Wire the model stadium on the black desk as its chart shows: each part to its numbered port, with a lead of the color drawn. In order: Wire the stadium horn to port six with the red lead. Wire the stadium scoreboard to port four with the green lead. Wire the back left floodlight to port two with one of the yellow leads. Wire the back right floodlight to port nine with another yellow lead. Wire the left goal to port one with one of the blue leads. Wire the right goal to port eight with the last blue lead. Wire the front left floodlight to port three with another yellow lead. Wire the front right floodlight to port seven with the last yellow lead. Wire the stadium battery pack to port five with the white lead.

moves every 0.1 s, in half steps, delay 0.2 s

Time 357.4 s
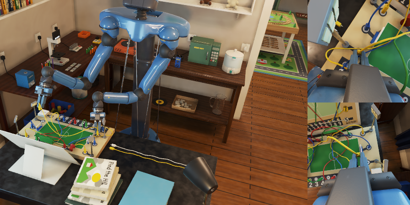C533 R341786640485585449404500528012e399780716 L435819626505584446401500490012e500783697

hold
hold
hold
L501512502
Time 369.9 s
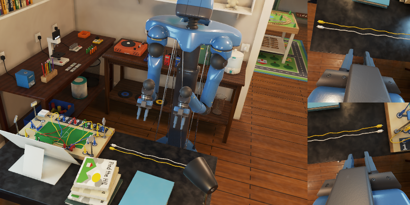C533 R503792631484586452402492519035e521797715 L565792613486585450407507537035e615796683

R452516472523470531500 L548518443499534461500
R455516473524470533500 L547516445500532458500
R457516475526470532500 L547514445500530458500
R457514475530472531500 L545514447502528456500
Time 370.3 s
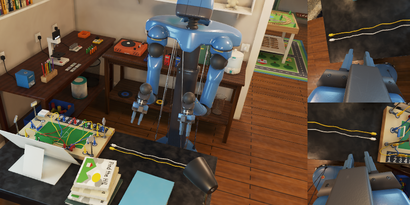C533 R493796624473589463405468493035e519795706 L575795600499588453425531559035e613795677

R460512476532474530500 L542514450506528455500
R462512476533476528500 L541514453510526454500
R462514476534476525500 L541514453511524453500
R460514476536476525500 L538514452516524454500
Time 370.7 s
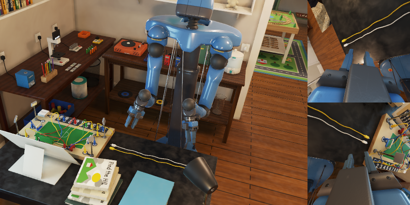C533 R483799619459588477419454465035e518793697 L585799589519587455454548574035e610792670

R460514476540478524500 L540512451520522455500
R462512476543480521500 L541512453524520454500
R462512476545480518500 L539514454527518455500
R460514476546482516500 L537514456529516456500
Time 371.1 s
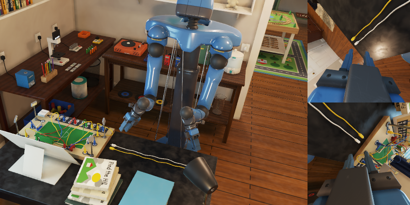C533 R475802614447584496435456438035e517789686 L593802578542583463485546587035e606788661

R460514476546484516500 L537510456530514460500
R457514475545480518500 L535510457529512463500
R459516474543476521500 L535512457528514461500
R466518475540472522500 L535516457524520462500
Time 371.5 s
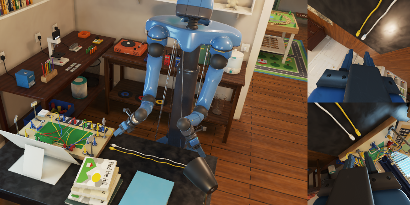C533 R465806608435574516450475417035e515782675 L602805568563573476506526596035e602782650

R476520476537470521500 L530518458521524463500
R501528481530474518500 L509528474516524468500
R523536485523478514500 L487536491512520476500
R527536492513486509500 L476538503506512486500
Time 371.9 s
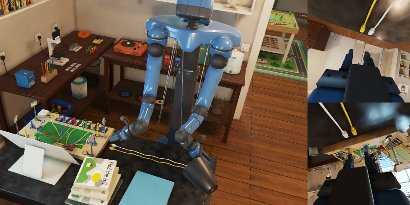C533 R461811603421558521471495405035e516779670 L607810560578557476526505596035e599777645

R518530497506494505500 L479534506503506495500
R508522500 L487524504
R504514499 L494514502
L498508501498500501500
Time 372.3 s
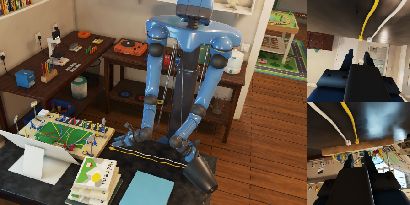C533 R465817602417553520477500403035e519779670 L603817560580553473532499595035e597776645

hold
R500500500
hold
hold
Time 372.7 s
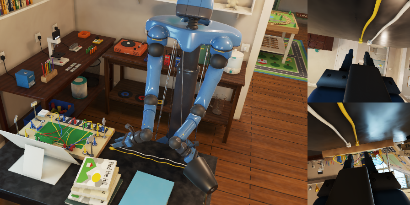C533 R465818601417553519477500403035e519779669 L603818560580553473532500595035e596776645

hold
R496504501500502500496 L504504499500500500496
R492510502500502500490 L508510500500498500490
R487516504500504500500 L513516496500496500500
R484520502500506500487 L515520496500496500494
